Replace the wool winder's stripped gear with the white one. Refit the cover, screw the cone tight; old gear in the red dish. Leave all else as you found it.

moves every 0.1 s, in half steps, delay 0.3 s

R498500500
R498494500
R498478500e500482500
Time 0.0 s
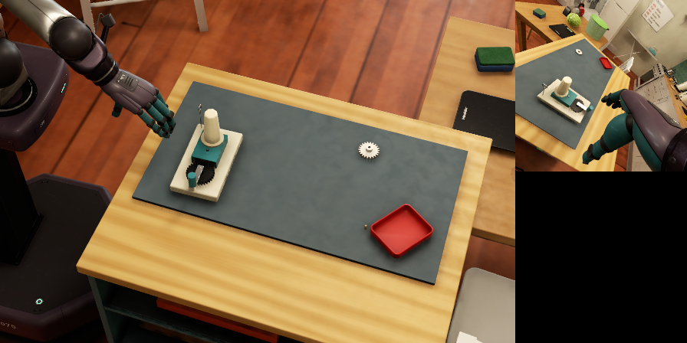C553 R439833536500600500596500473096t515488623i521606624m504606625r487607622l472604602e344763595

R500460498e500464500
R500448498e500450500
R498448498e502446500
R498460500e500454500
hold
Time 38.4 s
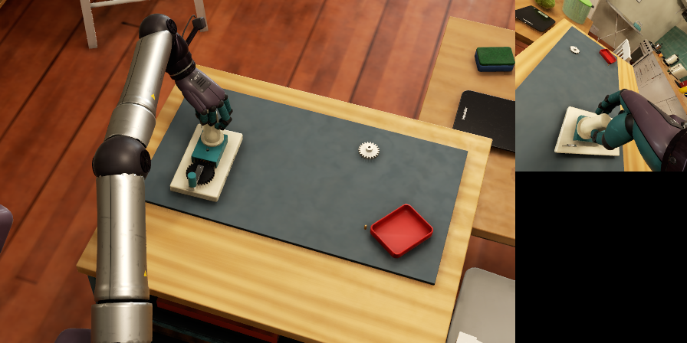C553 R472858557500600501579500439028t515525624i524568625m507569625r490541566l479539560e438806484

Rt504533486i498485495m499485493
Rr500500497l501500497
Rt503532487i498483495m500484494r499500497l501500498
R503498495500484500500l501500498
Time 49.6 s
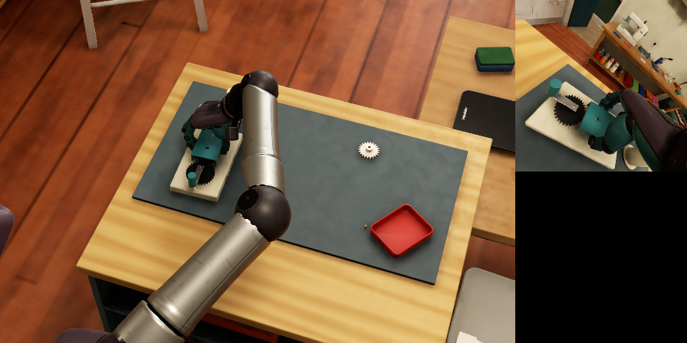C553 R470873551500600500405500530054t515513625i524581625m506582625r490540560l479540554e499808459

R598494453500536502500
R612524448500540502500
R615548445500544500500r500501499l500501499e551502424
R604560452500540500500
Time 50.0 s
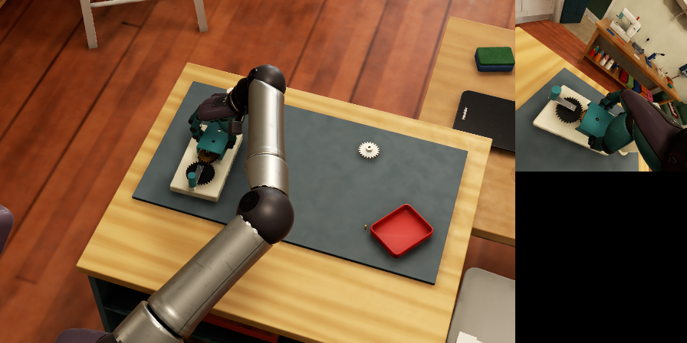C553 R477866548500600500409500541054t515513625i524581625m506582625r490542557l479541552e502802451

R587564457500534500500
R561560469500524500500
R533552483
R512540491
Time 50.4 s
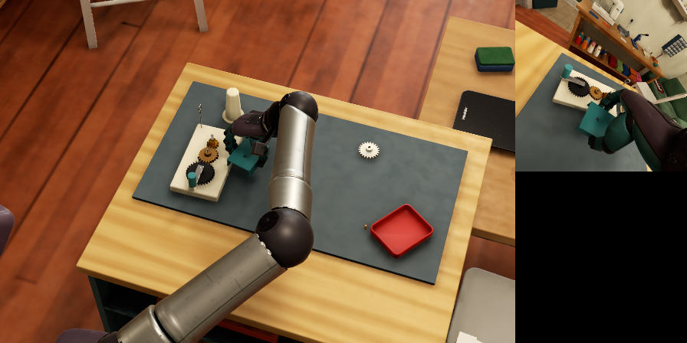C553 R493872540500600500419500559054t515513625i524581625m506582625r490542556l478542551e508803441

R504524497
R502512498t501510499i499494499m500495499
R500502498t500499500i500499500m500499500
Rt500498500i500502500m500502500
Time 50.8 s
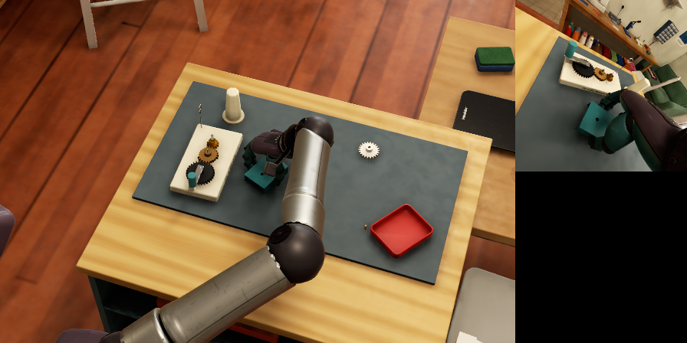C553 R501882537499600500426500567054t515513625i524581625m506582625r490542556l478542551e512806437

Rt500496500i500504500m500504500
Rt500494500i500507500m500507500r500499502l500499501
Ri500505500m500505500r500497503l501497503
Rt500497500i500502500m500502500r500498506l500499504
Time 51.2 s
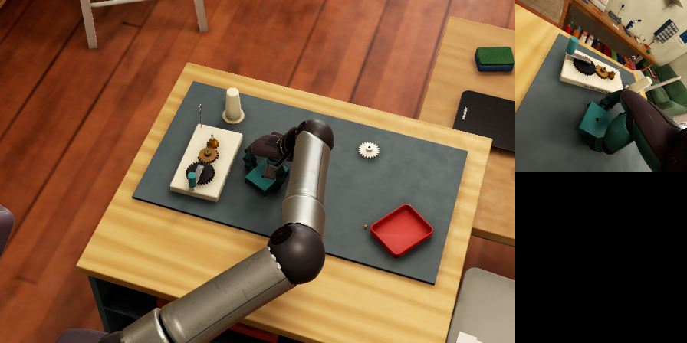C553 R501883537499600500426500567058t515510624i524583625m506583625r490542556l478542551e512806437

Rr500499504l500499503
R500494498r500500503l501499505
R500478498t500501500r500500502
R496458499t500506500i500494500m500494500r500500504l501500504
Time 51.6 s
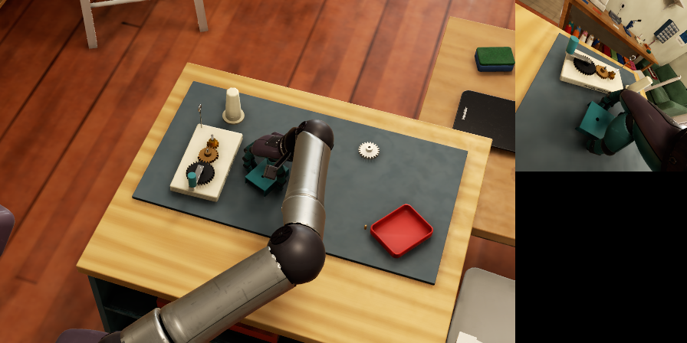C553 R501883536499600500426500567068t515505625i524588625m507588625r490540560l478540554e512806437

R482434504500492500500t500512500i500488500m500488500
R466420511500484500500t500511500i500488500m500488500
R437420521500472500500t500511500i500488500m500488500
R414428530500464500500t500510500i500488500m500488500
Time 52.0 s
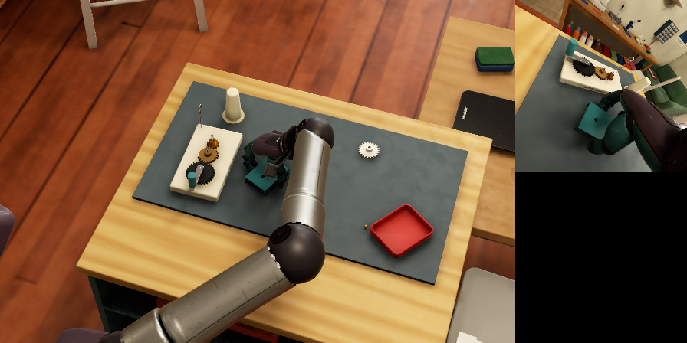C553 R501879536500600500425500567061t515508625i524585625m507585625r490540564l479539559e511804437

R395444536500460500500t500509500i500495500m500490500
R386460540500458500500t500508500i500494500m500495500
R386482540500460500500t500504500m500498500
R393500537500464500500t500501500i500498500m500499500
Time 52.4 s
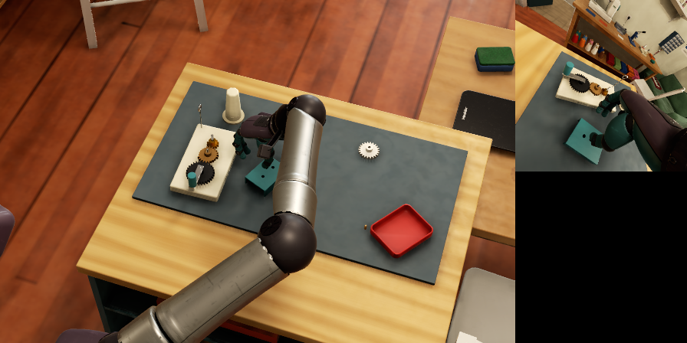C553 R491867540500600500416500554032t515522625i524569626m507569625r490540566l479539560e506801443

R420520527500474500500t501507498i500496499m500495499r500500499l500500499
R450530517500482500500t500502500i500499500m500499500r500500501l500499500
R477526505
Rr500500501l500500501
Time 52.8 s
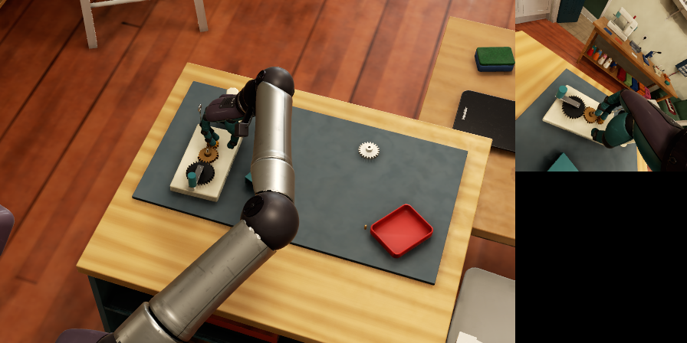C553 R473864547500600500406500535023t515527625i524565626m506565625r490540566l479539560e499803454

hold
Rm500501500
R500500498
hold
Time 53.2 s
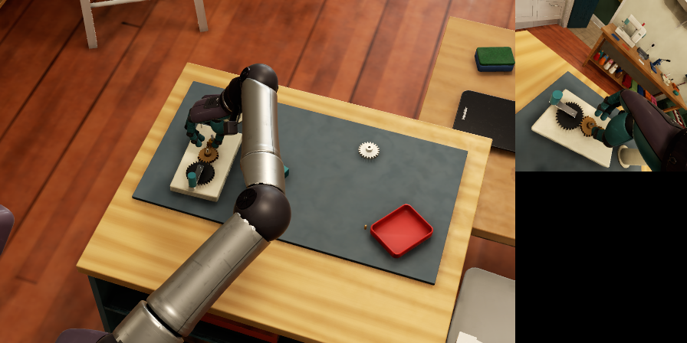C553 R469868549500600499404500530020t515529625i524564626m506564625r490540566l479539560e498805457

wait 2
R500518498502500500500
R500536500e511524502
R502546498
R502542500t500506500i500494500m500495500
R500528498
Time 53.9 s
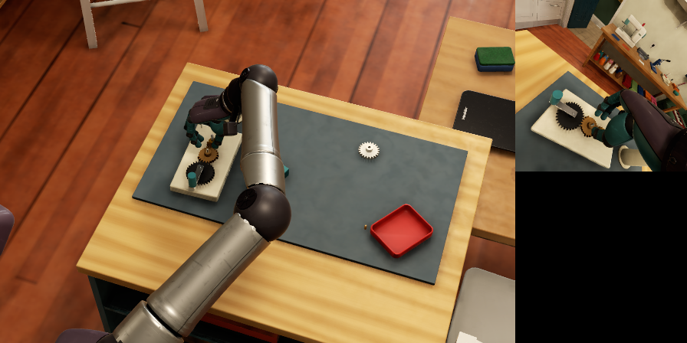C553 R469869549500600500404500530021t515529625i524564626m507565625r490540566l479539560e499806457

Rt500506500i500494500m500495500
Rt500506500i500494500m500495500
R500502498t500501499i500499499m500495500
Rt500503499i499497499m500499500
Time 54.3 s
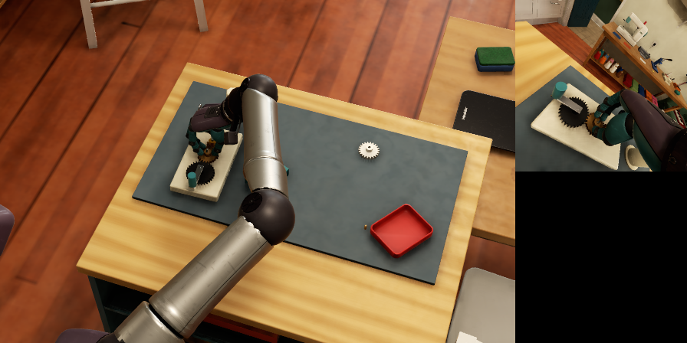C553 R469876549500600500404500530012t515533625i524560626m507561625r490540566l479539560e500809457

Rt501511496i499494498m499497498r500500499l500500498
Rt501519494i498491497m499495496r500500497l501500497
Rt502522492i498489496m499492496
R500494498r500500497l501501497
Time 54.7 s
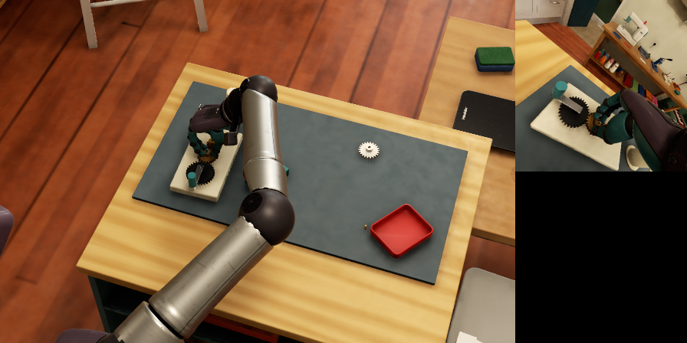C553 R469876549500600500404500530010t515533625i524558626m507558626r490540566l479539560e500809457

R500482498i498489496r500500497
R500470498r500500497l500500498
R498458498r500500497l500500498
R503452495500504500500
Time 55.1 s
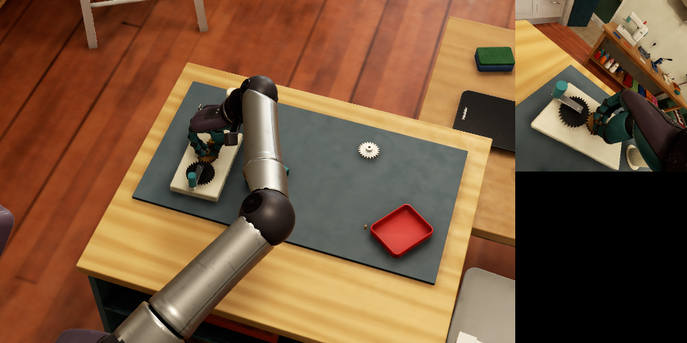C553 R469876549500600500404500530005t515536624i524557626m505557624r490540563l479540556e500809457

R512444491500508500500i497489496r500501497l500501498
R537438480500516500500
R566434466500522500500r500501498l500501498
R594438452500530500500
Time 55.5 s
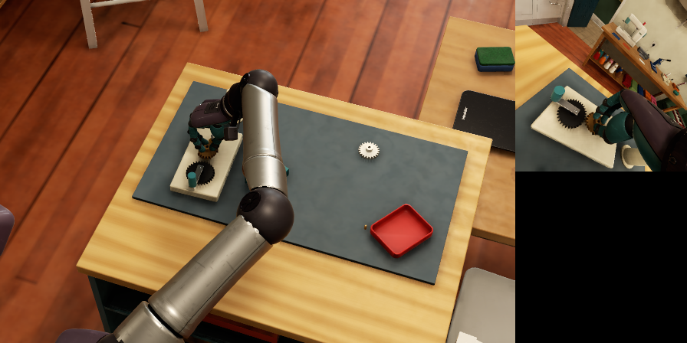C553 R469870549500600500405500530005t514537624i525557626m505557624r490540560l479540554e499805456

R613446444500534500500
R622458440500538500500i497488495r500501499l500501499
R626468439500540500500
R628478436500540500500e530482418
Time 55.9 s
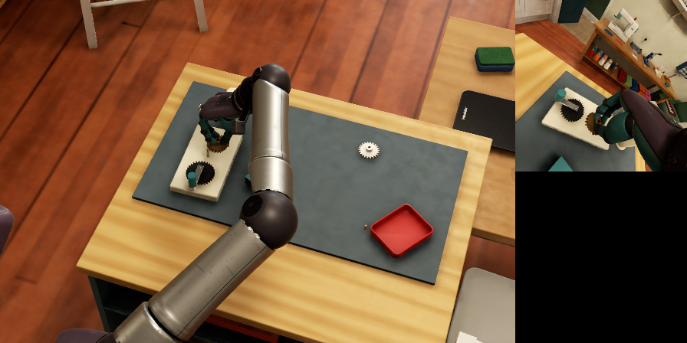C553 R480859544500600500409500542005t514537624i525557626m505557624r490541557l478541552e503798445

R630482436500542500500t504519493r499501499
R630488436500542500500
R630492436500544500500
R628496436500544500500
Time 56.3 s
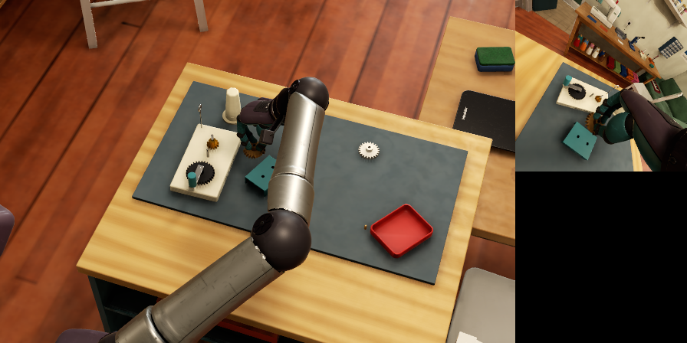C553 R501855534500600500421500561005t514537624i524557625m505557624r490542557l478542551e508794432

R628500436500544500500
R628504436500544500500
R628510436500544500500
R628516436500544500500
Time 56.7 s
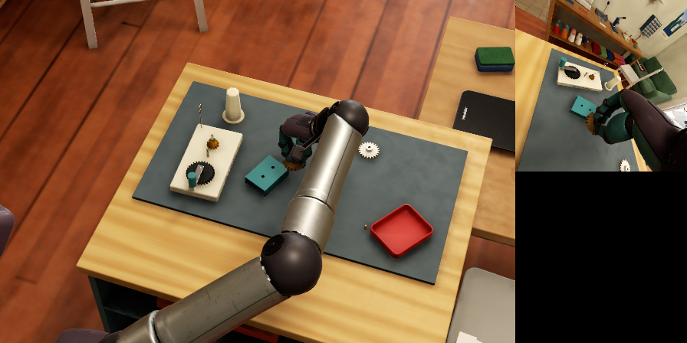C553 R522853524500600500438499579005t514537624i524557625m505557624r490542556l478542551e510792421

R628522436500542500500
R626530437500540498500e520526469
R622538440500540498500t505519493i497488495r500501500
R615552443500538498500
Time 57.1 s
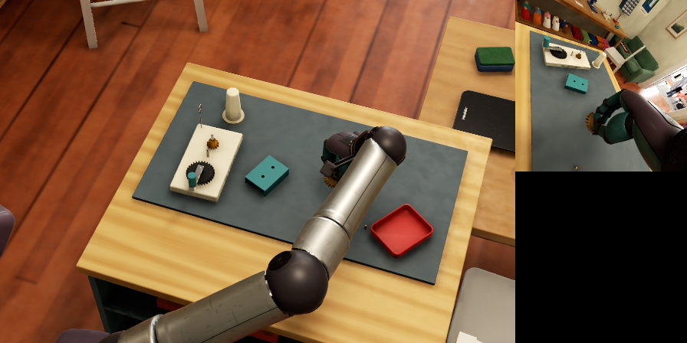C553 R543855513499600501460499592005t514537624i524557625m505557624r490542556l478542551e512793414

R603568448500536500500
R579576459500530500500
R550574473500522498500
R523556485500514498500
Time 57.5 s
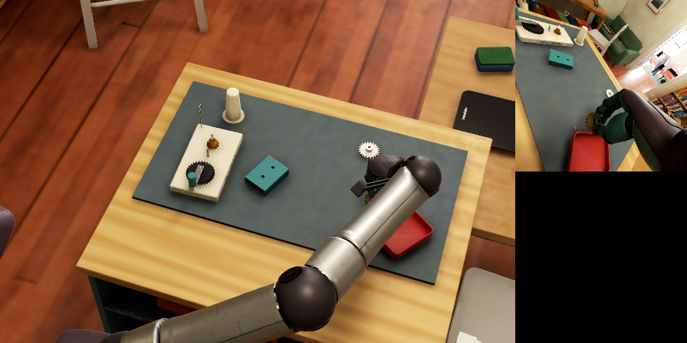C553 R563862504500600500481499598005t514537624i524557625m505557624r490543556l478542551e516799410

R507532494t505513495i497490496m501496498
Rt505513496
hold
hold
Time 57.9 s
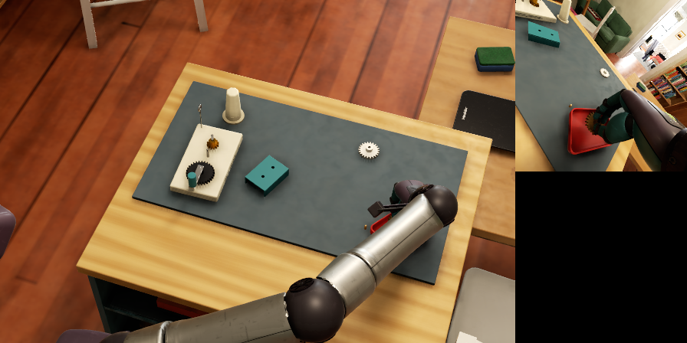C553 R571874499500600500493500600005t514537624i524557625m505557624r490543556l478542551e518803409

hold
hold
hold
R496498501
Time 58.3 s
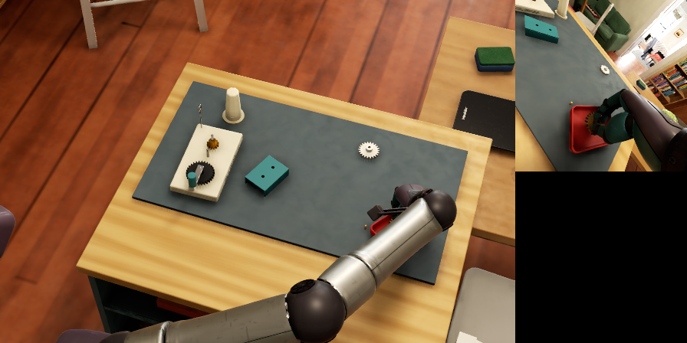C553 R572875499500600500494500600006t516536624i524557625m506557624r490543556l478542551e518803409

Rt502514495i498490496m500497498
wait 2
R507492505
R514490509
R517506511500502500500
R509526506
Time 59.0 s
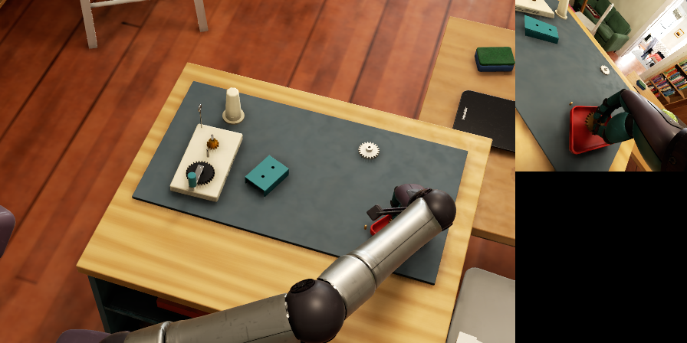C553 R572875500500600500494500600006t515536624i524557625m507558624r490543556l478542551e518803410

R505538503
R500536500
R498526500
Rt502510497i498492497m500497499
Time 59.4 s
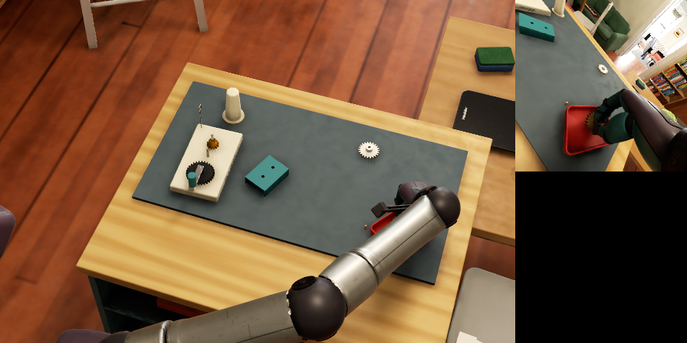C553 R574876501500600500494500600006t515536624i524557625m507558624r490543556l478542551e519806412

Rt501503499i499497499m500499500
Rt500499500i500501500m500501500
Rt500497500i500503500m500503500
Rt500495500i500505500m500505500
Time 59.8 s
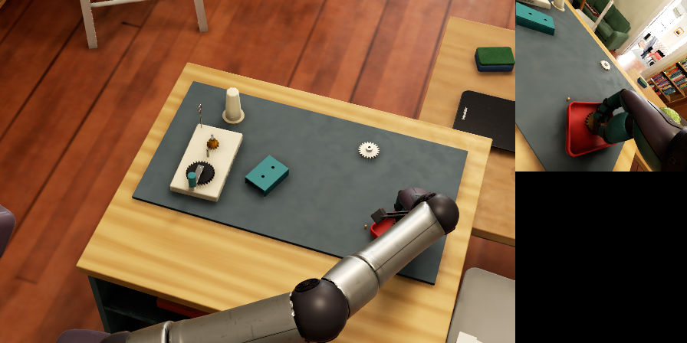C553 R574881501500600500495500600006t515536624i524557625m507558624r490543556l478542551e520808412

Rt500493500i500508500m500508501r500498503l501498502
Rt501493500i499507500m500506501r500497504l500499503
Rt501494500m500502501r500498506l501498505
Rt500498500i499503500l500499503
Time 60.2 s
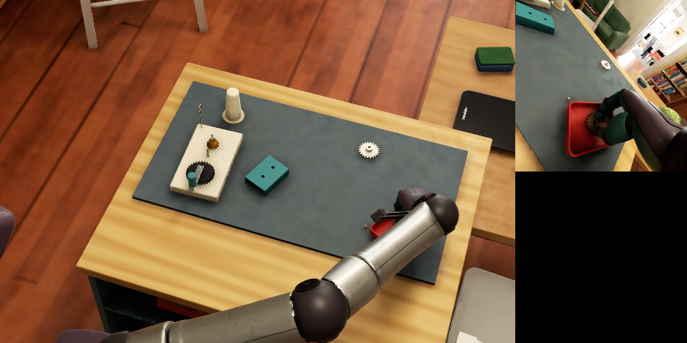C553 R574881501500600500494500600014t515533624i524561625m507562624r490543556l478542551e520808412

R498498498t500501500l501498503
R498488498i500499500r500500502l501499503
R498470498r500500502
R494450509500502500500t500502500i500499500m500499500r500500503l500500502
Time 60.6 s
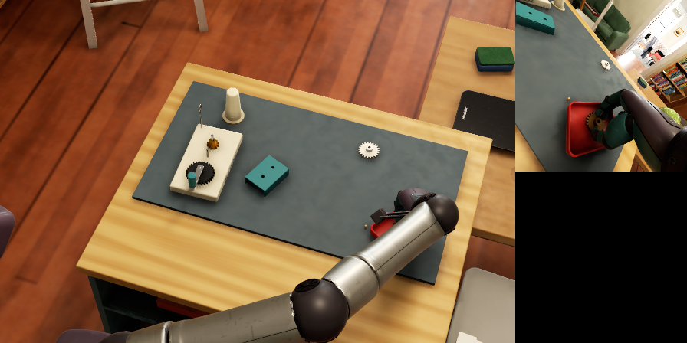C553 R574881501500600500494500600025t515526624i523567625m507565625r490540562l478540556e520808412

R490440531500508500500t500507498i500497499m500496498r500500501l500501500
R482440559500514500500t500502500i500499500m500499500r500500501l500500501
R475444585500518500500t500499500m500501500r500500501
R469452605500522500500
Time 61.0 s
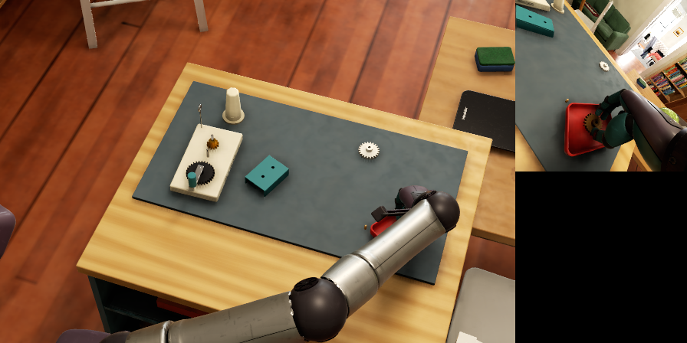C553 R574876502500600500495500600022t515529624i523566625m506565625r490540565l479539559e519805413

R467460617500526498500
R466470622500528498500i500499500
R465478624500528500500
R465486626502528500500
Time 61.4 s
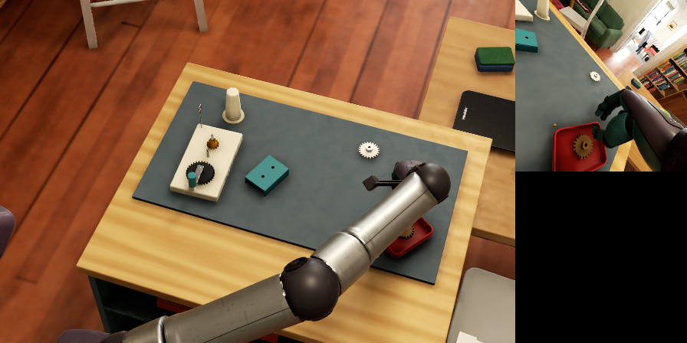C553 R571868516499600500505500600021t515529624i523565625m507564625r490540566l479539560e515802425

R465496626502528500500
R466512620500526498500
R466528611500524498500
R473542587500520498500
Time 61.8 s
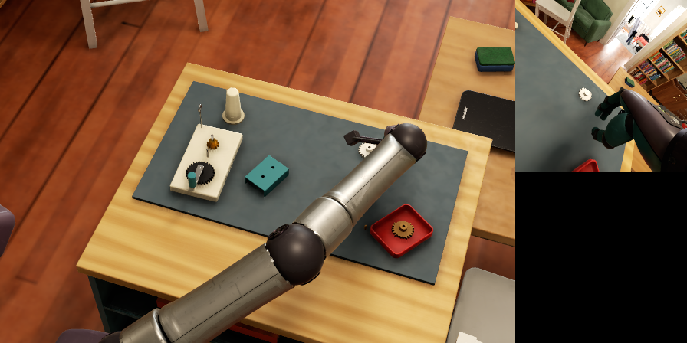C553 R566865536499600500521500598021t515529624i523564625m507565625r490540566l479539560e509804441

R481548557502514498500
R490540529
hold
R496510503500502500500
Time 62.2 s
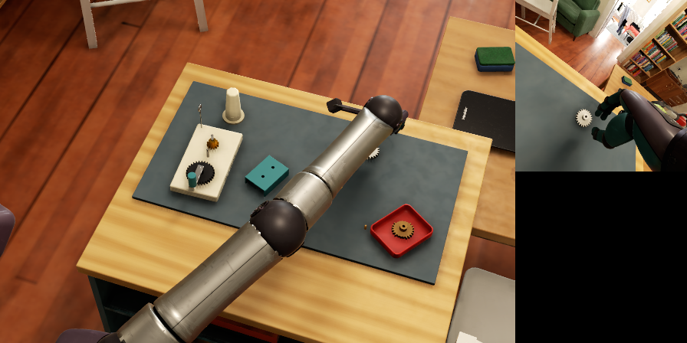C553 R561870554499600499534501594021t515529624i523564625m507565625r490540566l479539560e503812456

R498502500
hold
hold
hold
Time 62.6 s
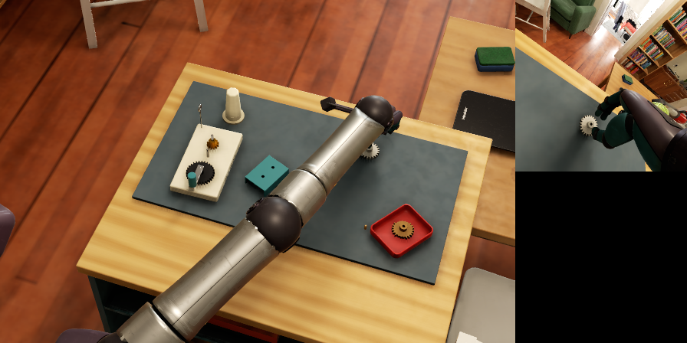C553 R561874556500600500536500593021t515529624i523564625m507565625r490540566l479539560e503814457

hold
hold
hold
R499498496
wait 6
R498518498
R498534500502502500500
R498546500e510520498
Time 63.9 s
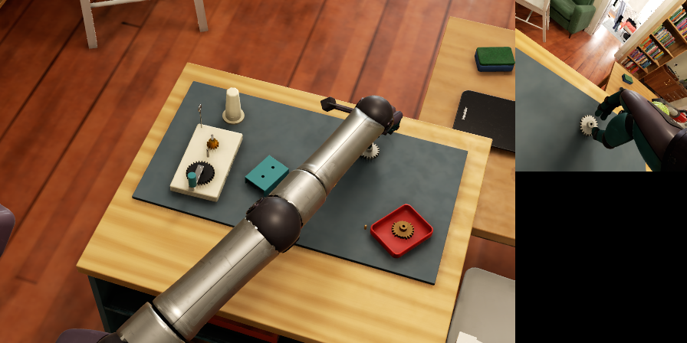C553 R561874556500600500536500593021t515529624i523564625m507565625r490540566l479539560e503814457

R498544500t500503500i500495500m500495500e508520498
R498528498e506516501
Rt500503500i500495500m500495500e502510502
Rt500503501i500495500m500495500
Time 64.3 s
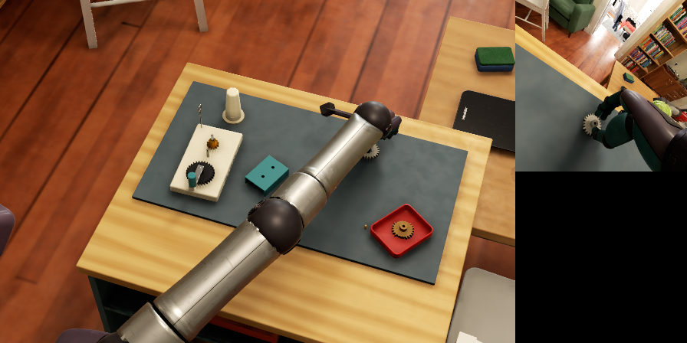C553 R561879556500600500537500593020t515529624i523564625m507565625r490540566l479539560e503815457

Ri500495500m500495500
Rt500504500i500495500m500495500
Rt500504499i500498499m500498499
Rt501512496i499495498m499496497r500500498l500501498
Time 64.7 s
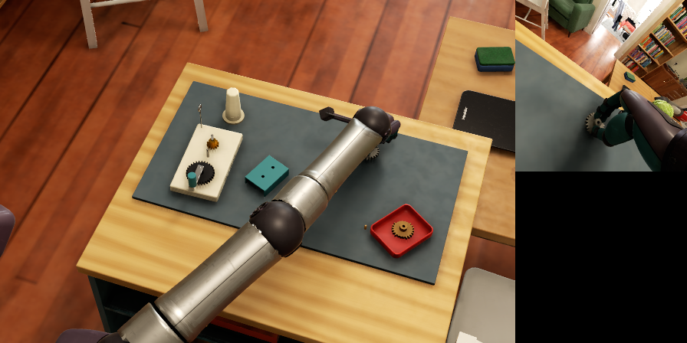C553 R561882556500600501537499593011t515532625i524558626m507558626r490540566l479539560e504817457

Rt501519493i498492496m499493495r500500497l501500497
R498488498500498500500t502520492i498490496m499492495l501500497
R495466497500492500500i498489496m500491497r500500497l501501497
R483438497500482498500t502518493r500500497l501500497
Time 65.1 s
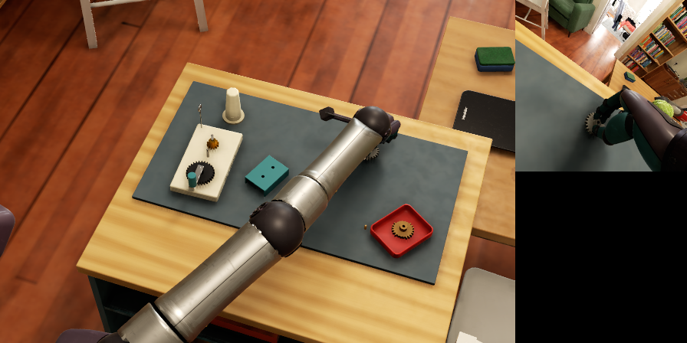C553 R561882556500600500537500593007t515535624i524557626m506556625r490540564l479539558e504817457

R462418494500468498500l500500498
R439414492500458500500m499491496r500500497l500500498
R422422490500452500500
R412434490500450500500m499491495r500501497l500501498
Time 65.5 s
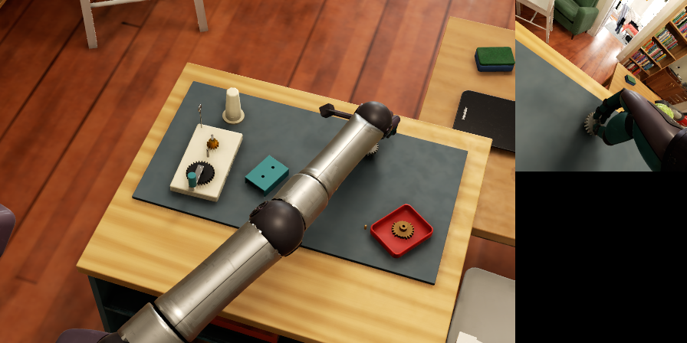C553 R559875556500600500529500596005t515536624i525557626m507556625r490540561l479539554e504814455

R410446490500450500500
R406456491500450502500
R406462489500450502500t502518494m500492496r500501499l500501499
R406468489500450502500
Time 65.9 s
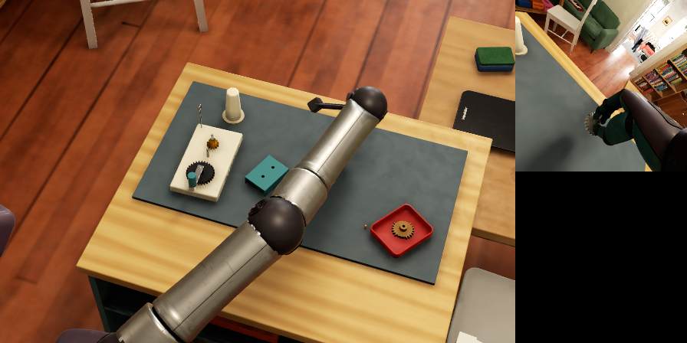C553 R546863555501600500502500600005t515536624i525556626m506555625r490541558l479540552e504806451

R406472489500450500500
R406478489500450500500r499501499l500501499
R408482489500450500500e502498498
R408484489500450500500
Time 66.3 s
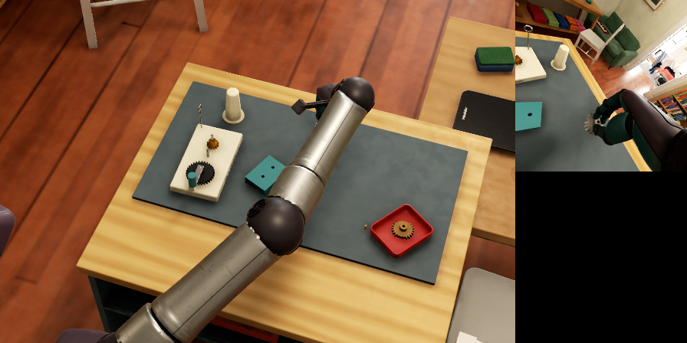C553 R531858554500600501474500597005t515535624i525556625m506555625r490542557l478541551e503801448

R408488489500450500500
R408490489500450500500
R404492489498450502500
R404494489498450502500i497489495r500501499
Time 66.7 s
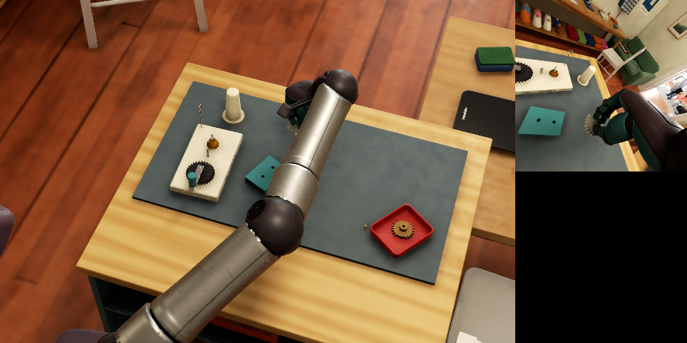C553 R516856552501600501449500586005t515535624i525556625m506556625r490542556l478542551e503800447

R402498490498450502500
R404502489500450500500
R401504488500450500500
R399510488500450500500
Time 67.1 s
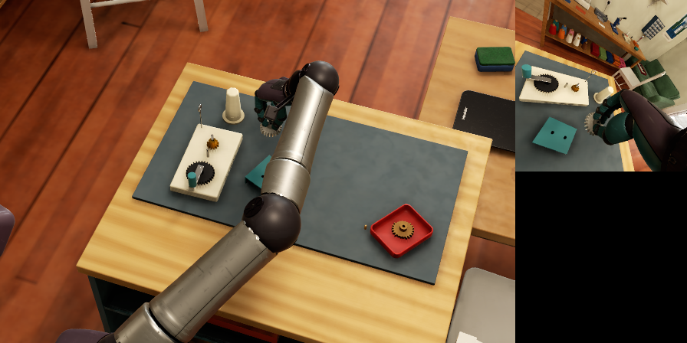C553 R500855551500600500427500568005t515535624i524556625m506555625r490543556l478542551e501800449

R398518489500450500500
R398530489500450500500
R402544490500450500500
R418554491500456500500
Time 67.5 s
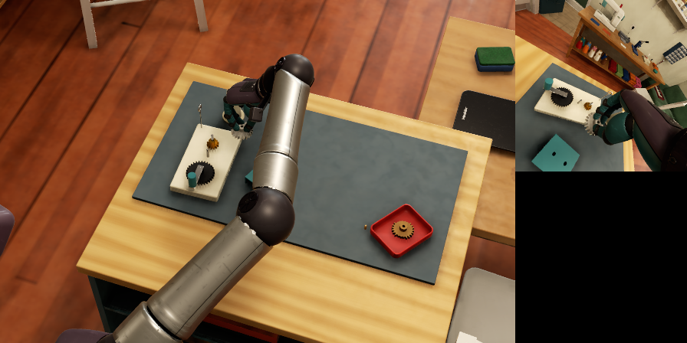C553 R484856550500600500411500545005t515535624i524556625m506555625r490543556l478542551e499801453

R445556493500468500500
R470544494498480502500t503519493i497489496
R487526495
hold
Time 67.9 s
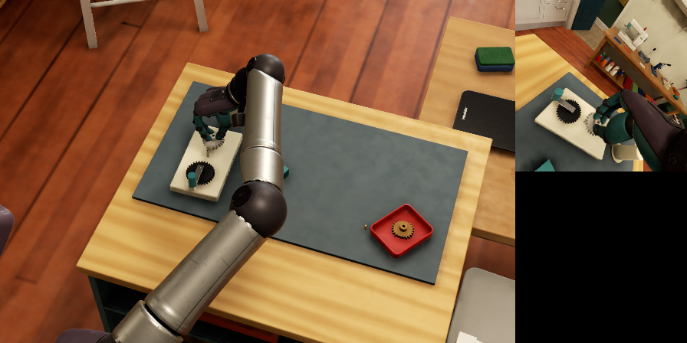C553 R471864549501600500402500521005t515535624i524556625m506555625r490543556l478542551e496804459

R500502498500498500500
hold
hold
hold
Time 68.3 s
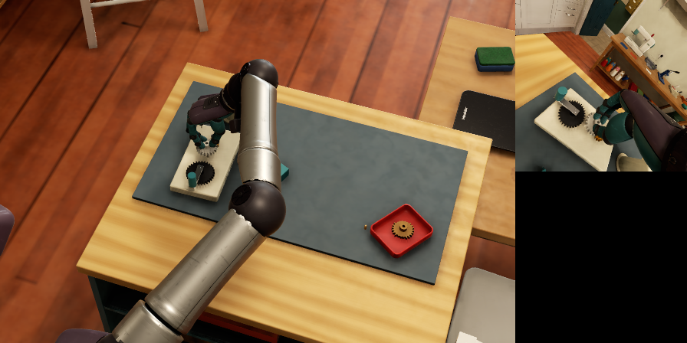C553 R469868548500600500401500517006t515535624i524556625m506555625r490543556l478542551e496806460

hold
hold
hold
R502498498
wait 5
R500504498502512500500
R500508500502522500500
R500516500502522500500e515498485
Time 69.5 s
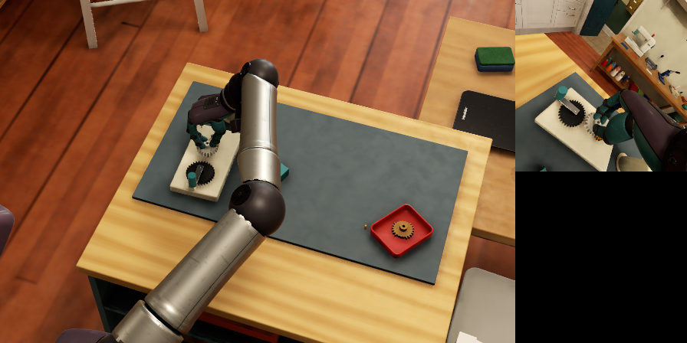C553 R469868549500600500401500516006t515535624i524556625m506555625r490543556l478542551e496807460

R500522500
R500530498
R500532498
R500528498
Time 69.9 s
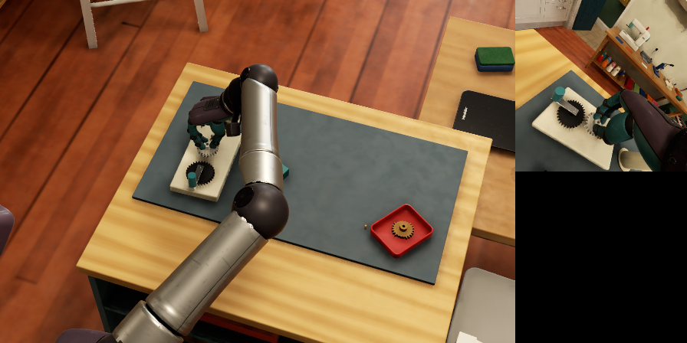C553 R469870549500600500404500526006t515535624i524556625m506556625r490543556l478542551e498806458

R500524498
hold
hold
hold
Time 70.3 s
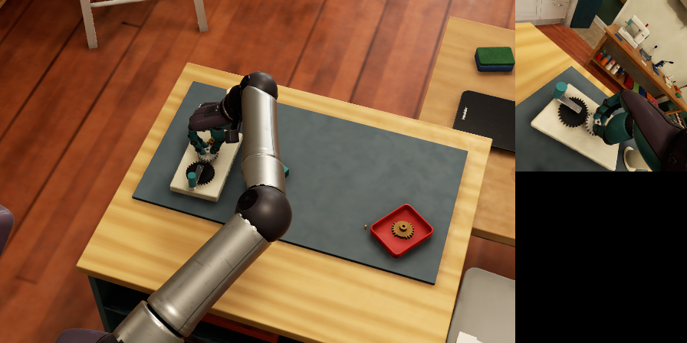C553 R469875549500600501404500527006t516535624i524556625m506555625r490543556l478542551e499808458

Rt502515495i498491496m500495497
Rt501505499i499497499m500498499
Rt500499500i500501500m500501500
Rt500497500i500503500m500503500
R500500498t500495500i500505500m500505500
Rt500492500i500509500m500509500r500498504l500498504
Rt500492500i500509500m500508500r500499504l500499503
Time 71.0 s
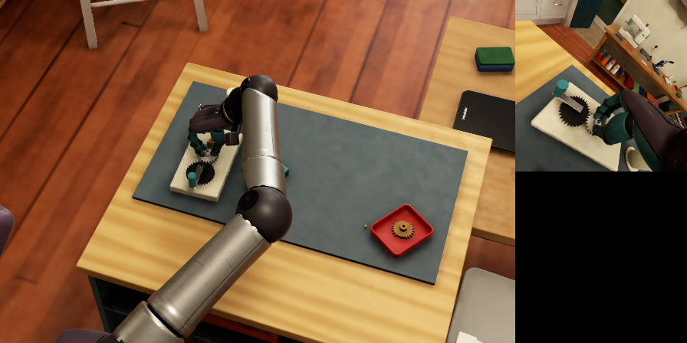C553 R469876549500600501404500527009t515533624i524558625m506557625r490543556l478542551e499808458

Rt500493500i499507500m500504500r500498507l501498506
R500488498t500499500i499505500l501500503
R500470498t500502500r500500504l500500503
R509450494500504500500t500490500i500513499m500513500r500500502l500500502
